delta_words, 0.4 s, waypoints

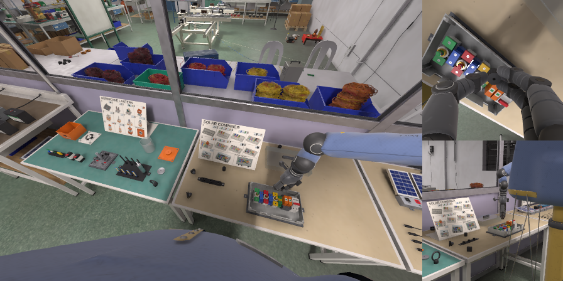R 396 777 310, 3 100 0, 93 -3 37, 15, tips 0 -20 176, 15 17 177, -15 18 178. Base. Camera 904, 0 77 64, 100 1 0

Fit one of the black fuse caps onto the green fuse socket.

R left 102 up 6 near 11 ccw 18 close 15t500506498i500497499m500493498 B500500500
